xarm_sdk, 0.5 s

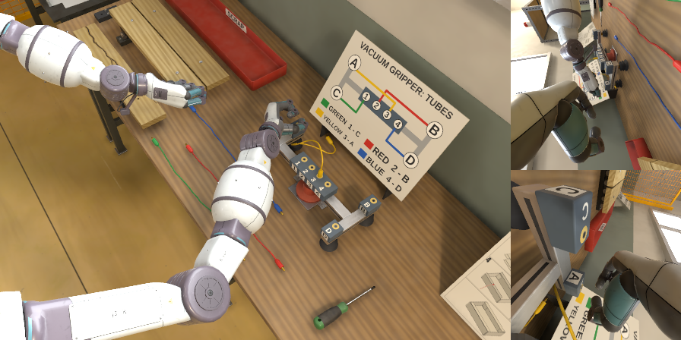R 979 56 143, 93 -15 -34, 16 99 -1, 7, tips 24 39 134, 26 78 135, 8 54 93. L 755 294 194, 88 24 -41, -31 95 -10, 9, tips 24 -37 133, 26 -79 136, 8 -54 92. Camera 321 -635 1229, 32 46 -83, 82 -57 0
right.set_servo_cartesian([979.0, 55.6, 143.1, -177.9, 70.3, 172.9])
right.set_gripper_position(50)
right.move_thumb(24.4, 38.6, 133.6)
right.move_index(26.4, 77.8, 135.4)
right.move_middle(8.5, 54.2, 92.8)
left.set_servo_cartesian([754.5, 293.8, 193.9, -165.9, 64.9, -149.2])
left.set_gripper_position(63)
left.move_thumb(24.0, -37.4, 133.3)
left.move_index(26.2, -79.0, 135.5)
left.move_middle(8.4, -54.3, 92.4)

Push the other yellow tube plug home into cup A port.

right.set_servo_cartesian([969.1, 50.7, 170.3, -195.2, 51.5, 147.3])
right.set_gripper_position(47)
right.move_thumb(24.3, 38.7, 133.6)
right.move_index(26.4, 77.7, 135.5)
right.move_middle(8.4, 54.1, 92.8)
left.set_servo_cartesian([754.4, 293.8, 193.9, -165.9, 64.9, -149.1])
left.set_gripper_position(66)
left.move_thumb(23.5, -37.5, 133.3)
left.move_index(26.2, -78.9, 135.5)
left.move_middle(8.4, -54.8, 92.1)
